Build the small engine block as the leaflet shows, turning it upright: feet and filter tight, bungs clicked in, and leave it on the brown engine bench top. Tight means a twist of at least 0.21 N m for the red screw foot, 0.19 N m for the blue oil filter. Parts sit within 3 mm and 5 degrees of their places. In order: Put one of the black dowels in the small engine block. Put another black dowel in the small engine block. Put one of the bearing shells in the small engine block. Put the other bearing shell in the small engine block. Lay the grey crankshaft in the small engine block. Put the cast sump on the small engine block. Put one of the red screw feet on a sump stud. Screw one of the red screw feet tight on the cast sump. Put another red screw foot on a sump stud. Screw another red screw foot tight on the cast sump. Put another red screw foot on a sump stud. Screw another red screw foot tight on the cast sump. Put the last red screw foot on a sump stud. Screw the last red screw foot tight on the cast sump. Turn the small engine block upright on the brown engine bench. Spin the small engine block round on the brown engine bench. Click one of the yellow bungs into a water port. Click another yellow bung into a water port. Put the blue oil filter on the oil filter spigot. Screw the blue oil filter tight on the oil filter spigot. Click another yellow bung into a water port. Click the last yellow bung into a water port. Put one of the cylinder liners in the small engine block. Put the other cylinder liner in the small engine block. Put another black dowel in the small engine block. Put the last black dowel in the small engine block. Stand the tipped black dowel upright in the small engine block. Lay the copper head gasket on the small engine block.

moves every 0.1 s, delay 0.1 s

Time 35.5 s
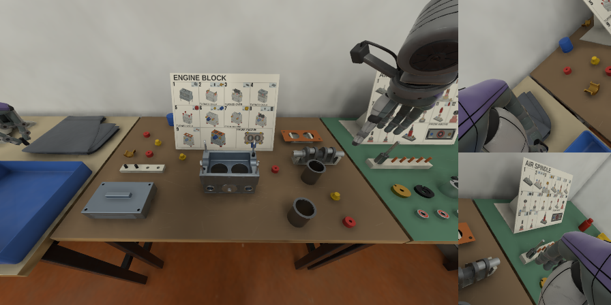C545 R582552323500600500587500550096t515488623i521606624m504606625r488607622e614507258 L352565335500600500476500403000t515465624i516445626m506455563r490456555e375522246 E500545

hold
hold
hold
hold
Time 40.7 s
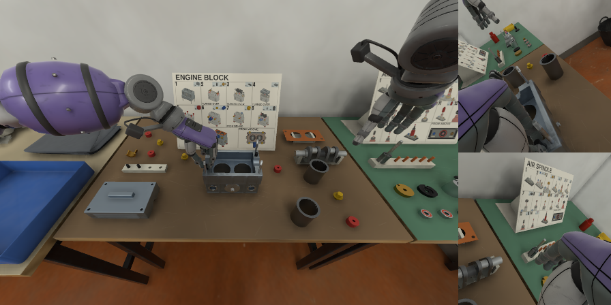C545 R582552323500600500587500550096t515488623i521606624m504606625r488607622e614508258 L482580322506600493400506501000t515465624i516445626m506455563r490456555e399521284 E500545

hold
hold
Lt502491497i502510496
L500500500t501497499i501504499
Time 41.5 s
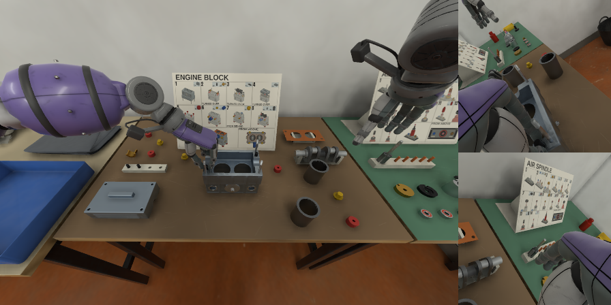C545 R582552323500600500587500550096t515488623i521606624m504606625r488607622e614508258 L482580322505600493400506501002t515467624i516444626m506455563r490456555e399521284 E500545

L500495500t500506500i499493499m500500502r500501502
L500491500t500511500i499487499r500502506
L500481500t500515501i499483500m500501507r500503506e499487498
L499472500t500510500m500501504r500502507
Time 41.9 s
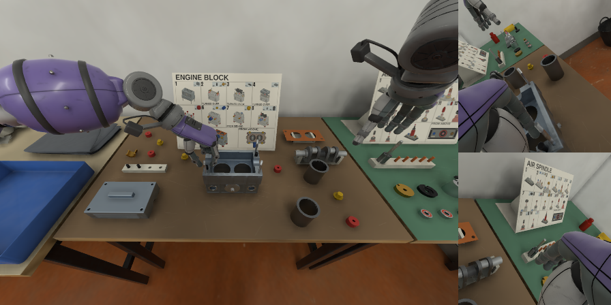C545 R582552323500600500587500550096t515488623i521606624m504606625r488607622e614508258 L482577322506600493400506501014t515475624i515435625m506455565r490458559e398520284 E500545

L496468502500497500500t500505500m500501507r500501505
L490473505500493501500m500500505r500500504
L480488510500488501500m500500505
L472504514499484501500
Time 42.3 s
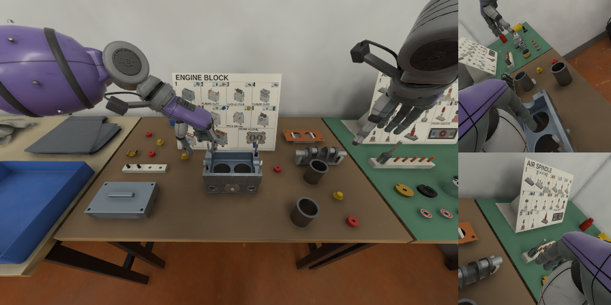C545 R582552323500600500587500550096t515488623i521606624m504606625r487607622e614508258 L478566325505600494401505491026t515482624i515425626m506456573r490460565e395514280 E500545

L467513517500481501500e484501483
L467514517500480501500
L468513516500480501500
L467513517500480502500
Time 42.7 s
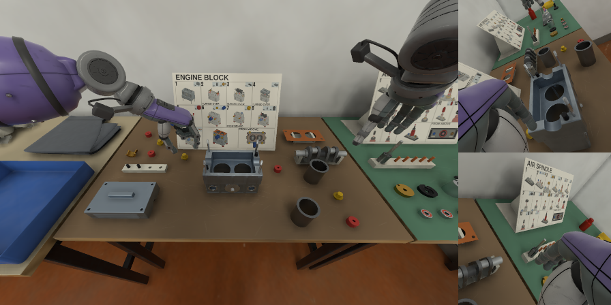C545 R582552323500600500587500550096t515488623i521606624m504606625r488607622e614508258 L466570331506600495406504467026t515482624i515425626m506457574r490460566e391515275 E500545

L467513517501481502500
L467513517501480501500
L467514516500480501500e493500490
L468514516500480502500
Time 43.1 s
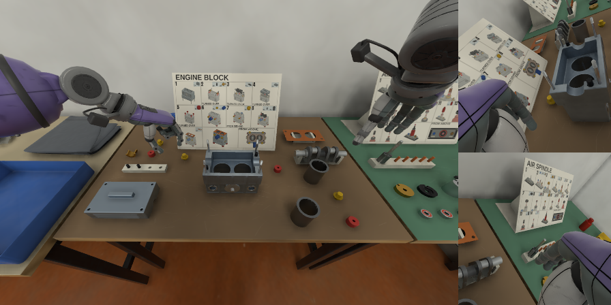C545 R582552323500600500587500550096t515488623i521606624m504606625r488607622e614508258 L450577339505600497421502438026t515482624i515425626m506456574r490460566e385517268 E500545

L467513517501480502500
L467513517500481502500
L468513516500481501500
L468513517501480501500
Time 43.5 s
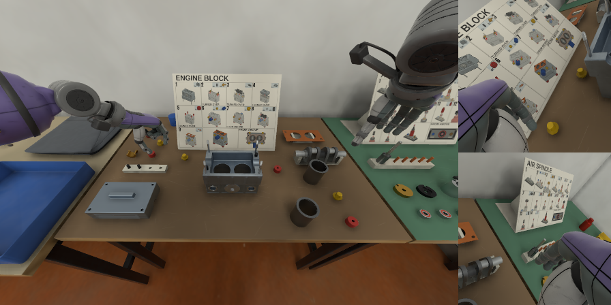C545 R582553323500600500587500550096t515488623i521606624m504606625r488607622e614508258 L438582345504600498439500420026t515482624i515425626m506456574r490460566e384518266 E500545

L468513516501480502500
L468513516500481502500
L467513517500481502500
L468513517500481502500
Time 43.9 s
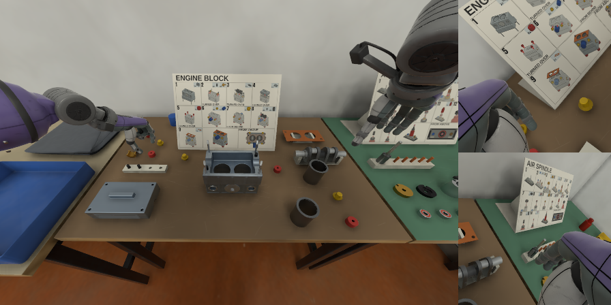C545 R582553323500600500587500550096t515488623i521606624m504606625r488607622e614508258 L422588353503600499468500405026t515482624i515425626m506456574r490460566e383520266 E500545

L468513517501480502500
L469513516501480501500
L469512516501481501500
L471512515500483502500
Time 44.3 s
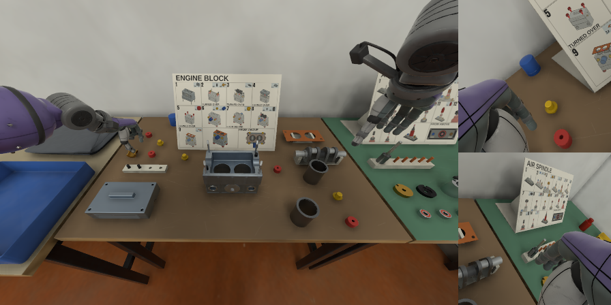C545 R582553323500600500587500550096t515488623i521606624m504606625r487607622e614508258 L410593360502600500493500400026t515482624i515425626m506456574r490460566e384521268 E500545

L478509511500487502500
L486506507500491501500
L493502504
hold
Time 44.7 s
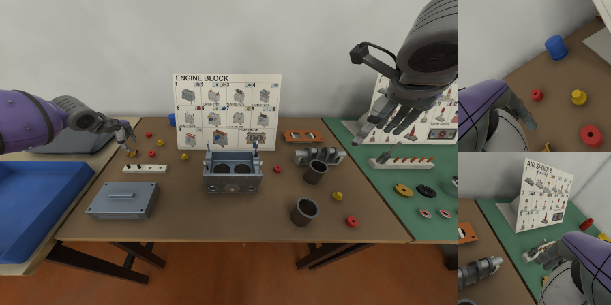C545 R582553323500600500587500550096t515488623i521606624m504606625r488607622e614508258 L402597364500600500511500401026t515482624i515425626m506456574r490460566e387523271 E500545

hold
hold
L500503500
L499507500
L499514501
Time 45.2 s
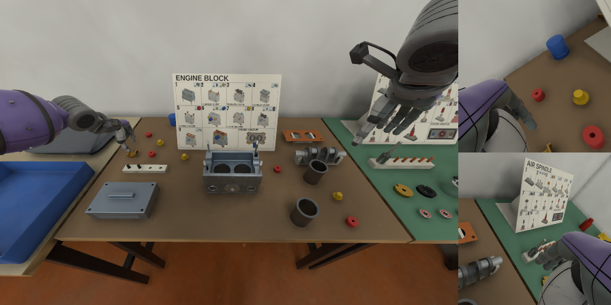C545 R582553323500600500587500550096t515488623i521606624m504606625r488607622e614508258 L402597364500600500511500401026t515482624i515425626m506456574r490460566e387523271 E500545

L499519502501500501500
L500520501
L500519500
L499514500
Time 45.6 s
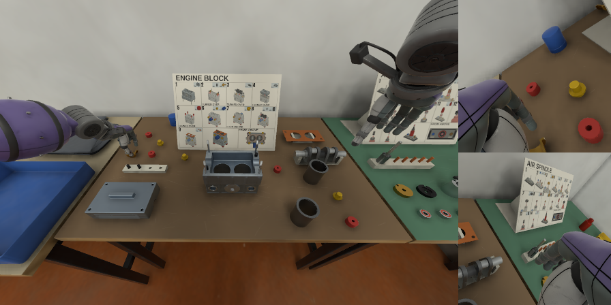C545 R582553323500600500587500550096t515488623i521606624m504606625r488607622e614508258 L401604365499600500511500401026t515482624i515425626m506456574r490460566e388526273 E500545

L499509500
L500504500
hold
hold
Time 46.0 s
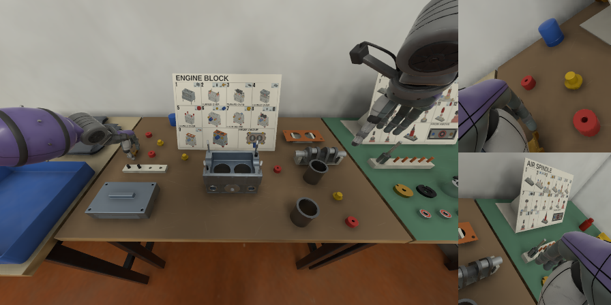C545 R582553323500600500587500550096t515488623i521606624m504606625r488607622e614508258 L401609365499600501511501401026t515482624i515425626m506456574r490460566e389528274 E500545

Lt500497500i500504500
Lt500495500i500506500
Li500506500
Lt500496500i500506500
Lt500496500i500506500
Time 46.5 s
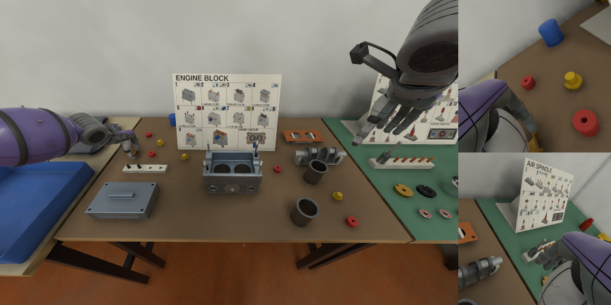C545 R582553323500600500587500550096t515488623i521606624m504606625r488607622e614508258 L401609365499600501511501401020t515478624i515429626m506456574r490460566e389528274 E500545

Li500506500
Lt500496500i500506500
Lt500496500i501507500
Lt501500500i500503499
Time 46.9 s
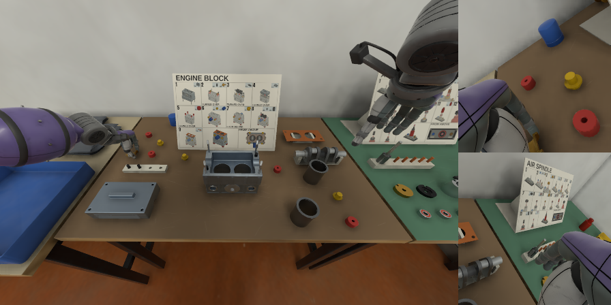C545 R582553323500600500587500550096t515488623i521606624m504606625r488607622e614508258 L401609365499600501511501401013t515475624i515436626m506456574r490460566e389528274 E500545

Lt501486497i502515495m500500499r500500499
Lt503472490i505527488m500500497r500500497
Lt504462484i507534482
Li507534482m500500497r500500497
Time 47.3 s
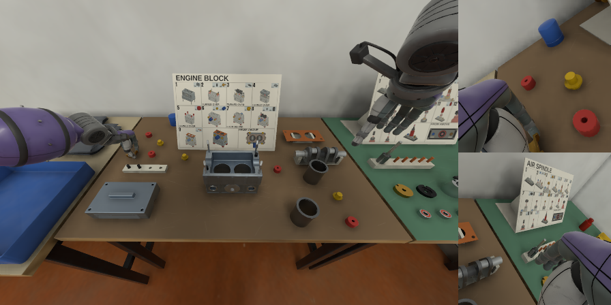C545 R582553323500600500587500550096t515488623i521606624m504606625r488607622e614508258 L401609365499600501511501401011t515473624i515439625m506456572r490459564e389528274 E500545

L500497500t504463484i507536481m500500497r500500497
L500494500m500500497
L500489500m500500497r500500497
L500486500
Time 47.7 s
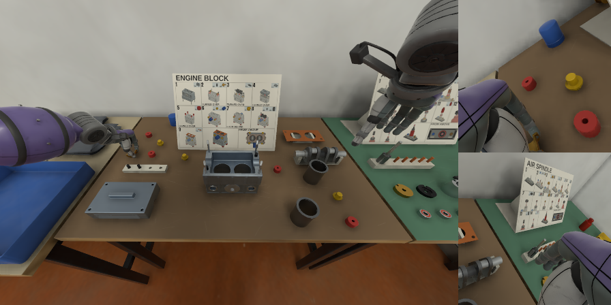C545 R582553323500600500587500550096t515488623i521606624m504606625r487607622e614508258 L401607365499600501511501401010t515473624i516438625m507456569r490459561e388528274 E500545

L500488500m500500497r500499497
L500492500
L500496500
Lt506464484m500500497r500499498
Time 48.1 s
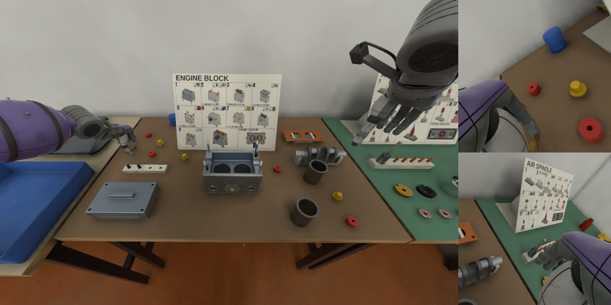C545 R582553323500600500587500550096t515488623i521606624m504606625r488607622e614508258 L401603365499600501511501401010t514472624i516438625m507456566r490459558e387526272 E500545

hold
hold
L504498497500498500500
L510495492499494500500
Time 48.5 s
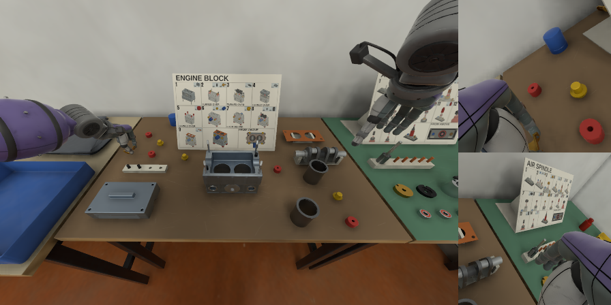C545 R582553323500600500587500550096t515488623i521606624m504606625r488607622e614508258 L401602365499600501511501401010t515472624i516438625m507456563r490458556e387526272 E500545

L519490486499489501500e498490497
L525486481499485501500e499487498
L530483478500482501500
L531483477499481502500
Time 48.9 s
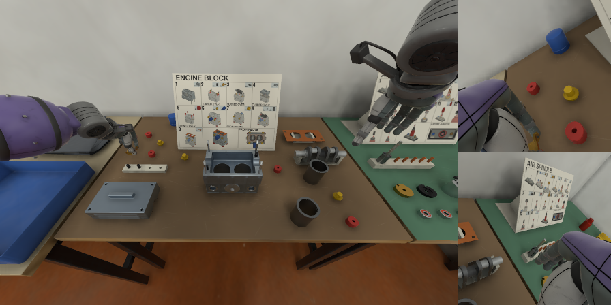C545 R582552323500600500587500550096t515488623i521606624m504606625r488607622e614508258 L408598359499600499525500403010t515472624i516438625m507456563r490458556e387522271 E500545

L532483477499481502500
L533483476499481502500
L532483476499481502500
L533482477498480502500e519486519
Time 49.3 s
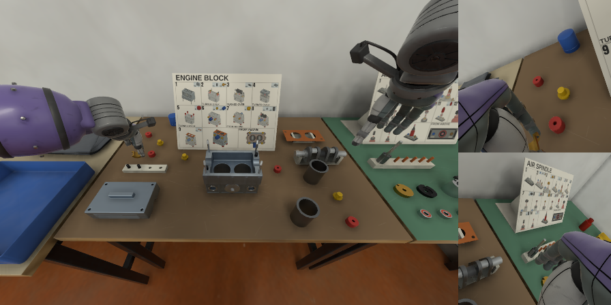C545 R582552323500600500587500550096t515488623i521606624m504606625r488607622e614508258 L423590348496600499554501416010t515472624i516438625m507456563r490458556e390518275 E500545

L534482480498480501500
L535483482498480502500
L537483485498481502500
L538483488498481502500
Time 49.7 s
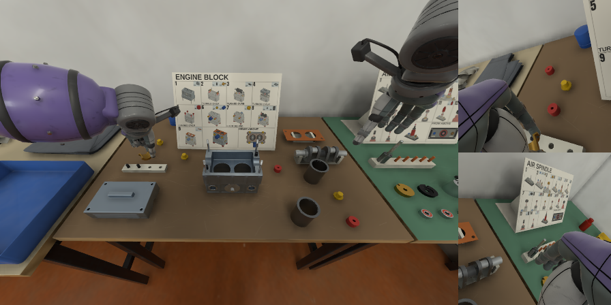C545 R582552323500600500587500550096t515488623i521606624m504606625r488607622e614507258 L435583340495600497573501432010t515472624i516438625m507456563r490458556e397513281 E500545

L538483490498481501500e539490525
L539484492498481501500e542484522
L540483495498480502500e549479520
L540483496498480502500e553477516
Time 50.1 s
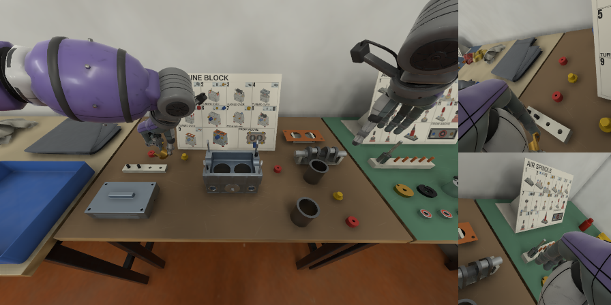C545 R582552323500600500587500550096t515488623i521606624m504606625r488607622e614508258 L451576336495600494589502455010t515472624i516438625m507456563r490458556e413509292 E500545

L540482497499481502500e552476510
L540482497499481501500e553478506
L539483497499481501500e550484503
L537486497499482501500e545496504
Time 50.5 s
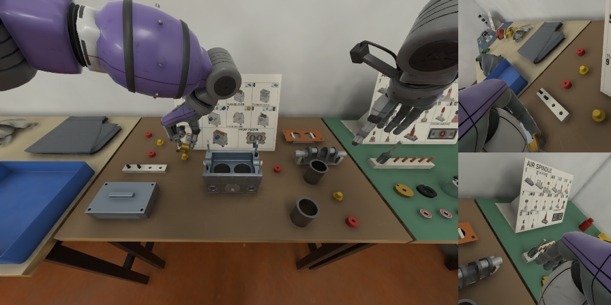C545 R582552323500600500587500550096t515488623i521606624m504606625r487607622e614508258 L470568334494599490599504486010t515472624i516438625m507456563r490458556e441498297 E500545

L531500497499486501500t506464484i507535482m500499499r500499500e535507505
L521518498499491501500
L510526499500495500500
L503525500
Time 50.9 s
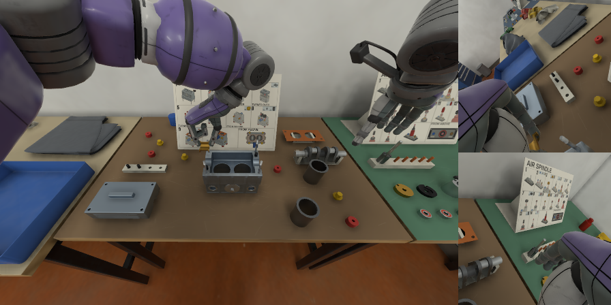C545 R582552323500600500587500550096t515488623i521606624m504606625r488607622e614508258 L481569332495599488600506504010t517472624i515438625m507455562r490457556e451501299 E500545

L499518500
L499511500
L500506500
L500502500t501464484
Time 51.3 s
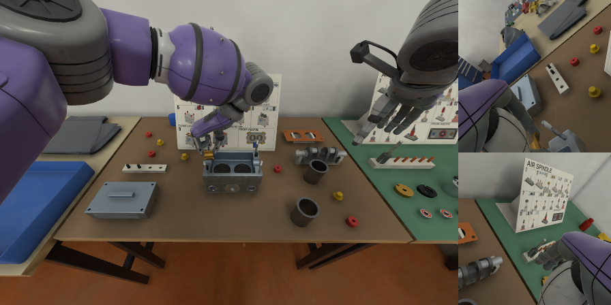C545 R582552323500600500587500550096t515488623i521606624m504606625r488607622e614508258 L482577332495599489600505506010t519472624i515438625m507455562r490457556e452506300 E500545

hold
hold
L499505500499506501500
L498511500498511502500
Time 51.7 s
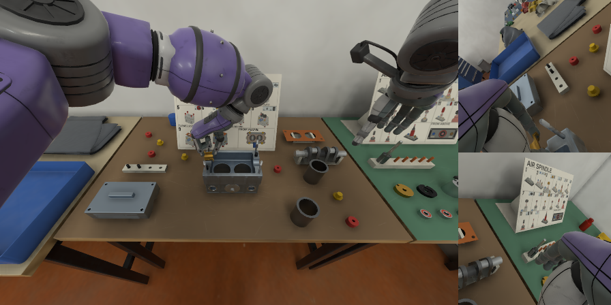C545 R582552323500600500587500550096t515488623i521606624m504606625r488607622e614508258 L482578332495599489600505506010t519472624i515438625m507455562r490457556e452506300 E500545

L499512499499509502500t500464484i507536481
L500509499
L500508500
L499508500
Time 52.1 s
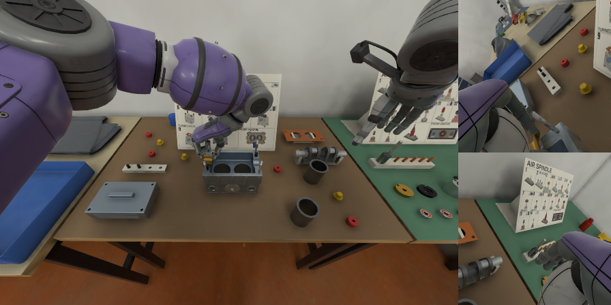C545 R582552323500600500587500550096t515488623i521606624m504606625r488607622e614508258 L482582332492599488600507494010t517472624i516438625m507455562r490457556e453508301 E500545

hold
hold
hold
R500494500 Lt500481494i503520493
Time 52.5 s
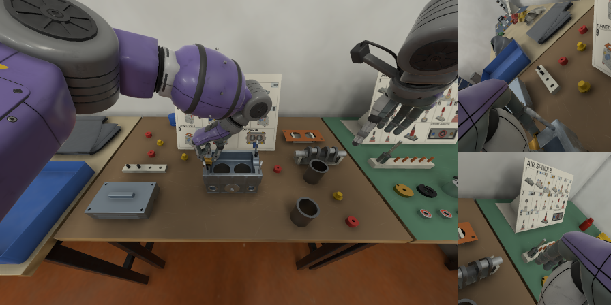C545 R582552323500600500587500550096t515488623i521606624m504606625r488607622e614508258 L481584332492599488600507495010t517472624i516438625m507455562r490457556e453509301 E500545

R500486500 Lt499500500i500501500
R500473500 Lt500501500i500499500
R500462500 Lt500501500i500499500
R499456500e494481499 L500496500t500501500i500498500
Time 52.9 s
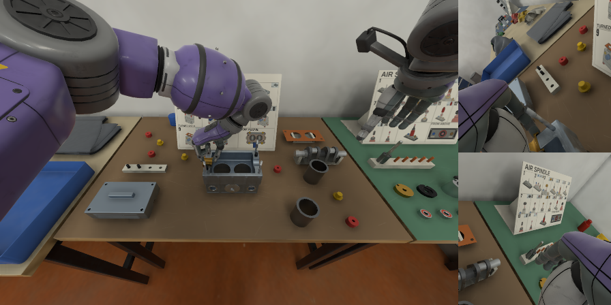C545 R582546323500600500587500550096t515488623i521606624m504606625r487607622e614506258 L481584332492599488600507495014t516475624i516437626m507455562r490457556e452509301 E500545

R499458500 L500490500t500502500i500498500
R500468500 L500481500t500507499i500491499m500501504r500502504e501487497
R501480500 L500473500t499506500m500502507r500501505e499482495
R500491500 L501467500t499503500i499493500m500502508r500501505e498481494
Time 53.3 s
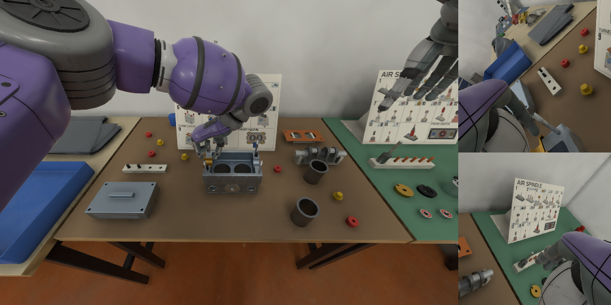C545 R582529323500600500587500550096t515488623i521606624m504606625r488607622e611499258 L481578332492599488600508495020t516479624i516431625m507456564r490458558e452504300 E500545

R500497500 L500462500m500501507r500501506e496480493
R500500500 L500460500m500499505e498479492
L500457500r500501504
L501468500
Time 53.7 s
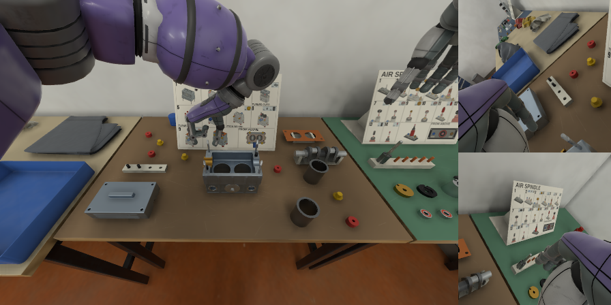C545 R582527323500600500587500550096t515488623i521606624m504606625r488607622e611498258 L481562332492599488600507495024t515480624i515426626m507457573r490459564e451496296 E500545

L500480500m499500501
L500491500
L500497500
hold
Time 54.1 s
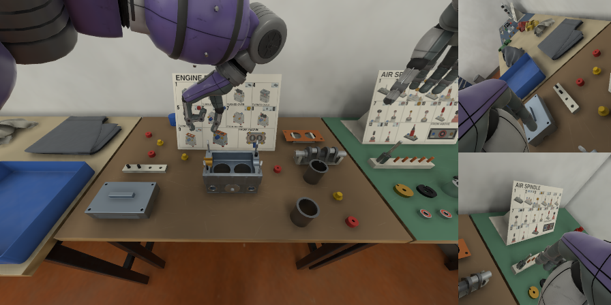C545 R582527323500600500587500550096t515488623i521606624m504606625r488607622e611498258 L481554332492599488600507495024t515480624i515426626m506457574r490460566e451493295 E500545

hold
B501499500
B503495500
B505491500
B508486500
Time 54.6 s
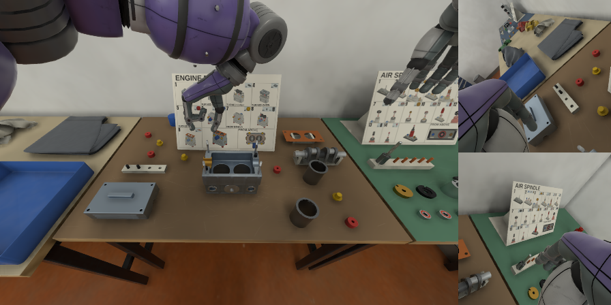C545 R582527323500600500587500550096t515488623i521606624m504606625r488607622e611498258 L482554332492599488600507495024t515480624i515426626m506457574r490459566e451493295 E500545

B512482499
B514478499
B516474499
B518470500
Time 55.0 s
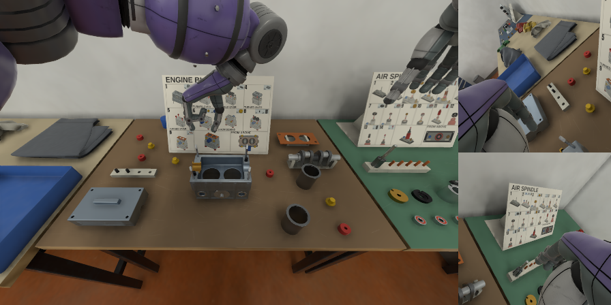C545 R582527323500600500587500550096t515488623i521606624m504606625r488607622e609498257 L482554332492599488600507495024t515480624i515426626m506457574r490459566e450493294 E500545

B520467499
B522465499
B523465499
B524463499
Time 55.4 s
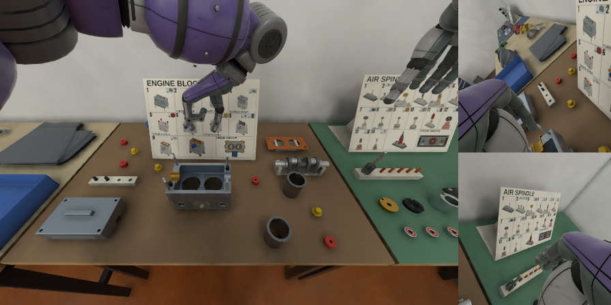C545 R582527323500600500587500550096t515488623i521606624m504606625r488607622e610498258 L481554332492599488600508495024t515480624i515426626m506457574r490459566e451493295 E500545

B524462499
B523462499
B523463499
B522464499
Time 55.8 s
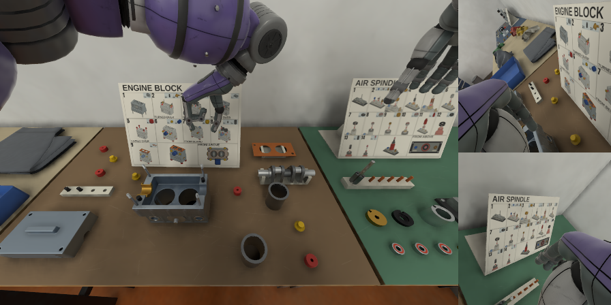C545 R582527323500600500587500550096t515488623i521606624m504606625r488607622e610498258 L481554332492599488600508495024t515480624i515426626m506457574r490459566e451493295 E500545

B521466499
B520468499
B518472500
B515476500
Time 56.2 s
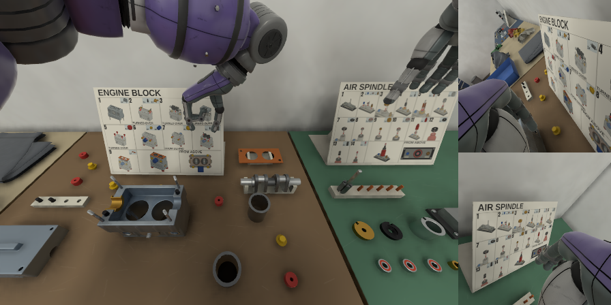C545 R582528323500600500587500550096t515488623i521606624m504606625r488607622e609498257 L481554332492599488600508495024t515480624i515426626m506457574r490459566e449493294 E500545

B513479500
B510483499
B508488499
B505493500
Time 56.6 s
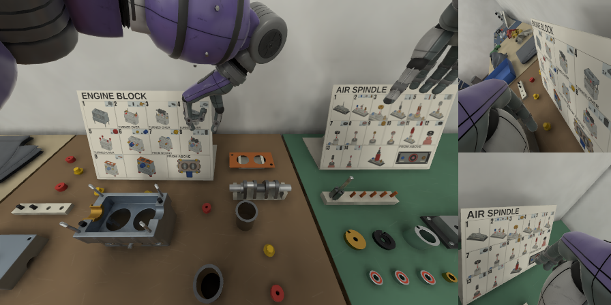C545 R582528323500600500587500550096t515488623i521606624m504606625r487607622e610498258 L481554332492599488600508495024t515480624i515426626m506457574r490459566e450493295 E500545

hold
hold
hold
hold
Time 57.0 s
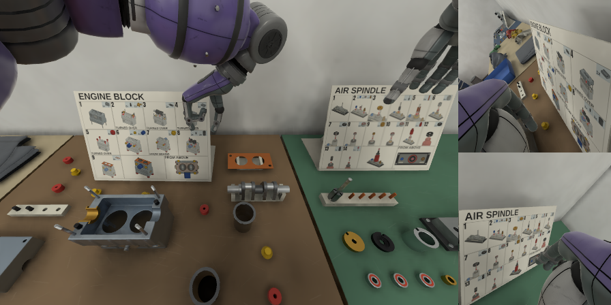C545 R582527323500600500587500550096t515488623i521606624m504606625r488607622e611498258 L481554332492599488600508495024t515480624i515426626m506457574r490459566e451493295 E500545

hold
L502500505501500499500
L505499510502499499500
L511498519504498498500
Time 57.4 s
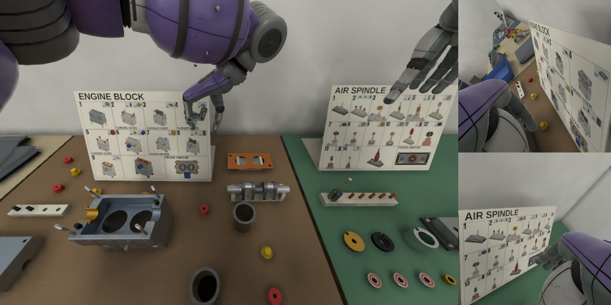C545 R582527323500600500587500550096t515488623i521606624m504606625r488607622e611498258 L483554334493599489600507495024t515480624i515426626m506457574r490459566e452494296 E500545

L516498528505498497500
L518497533506498496500e524517505
L517498532507498496500e523520505
L512499523506499497500e517516504
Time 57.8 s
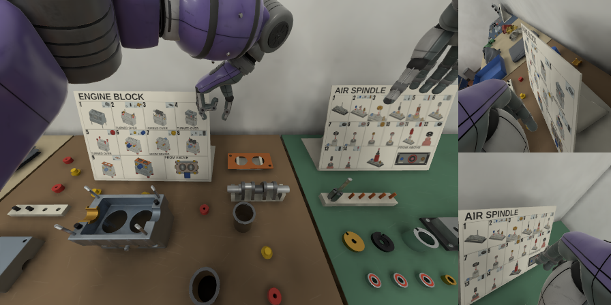C545 R582527323500600500587500550096t515488623i521606624m504606625r488607622e610498258 L490553347498600497600502499024t515480624i515426626m506457574r490459566e462501297 E500545

L507499514504499498500e511510502
L503499507e505504500
Le502501500
hold
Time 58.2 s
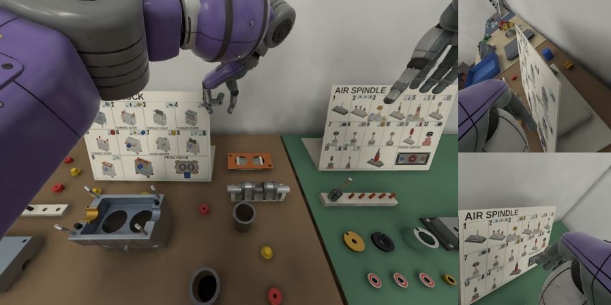C545 R582527323500600500587500550096t515488623i521606624m504606625r488607622e611498258 L492553351500600500600500500024t515480624i515426626m506457574r490459566e465503298 E500545

hold
L497500499500503500500t499503500i500497499
L494500498500506500500
L488500496500510500500t500503500i500497500
L483500494500514500500e468484498
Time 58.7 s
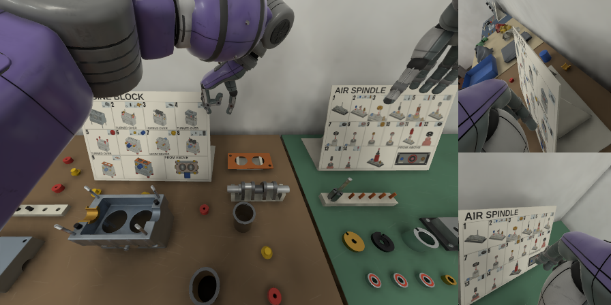C545 R582527323500600500587500550096t515488623i521606624m504606625r488607622e611498258 L490553350500600500600500494027t515483624i515424625m506457574r490459566e459501298 E500545

L480500493500517500500t500501500e465479494
L479500492499518500500e464483493
L479501492499519500500e463488493
L479501492500519500500e461490491
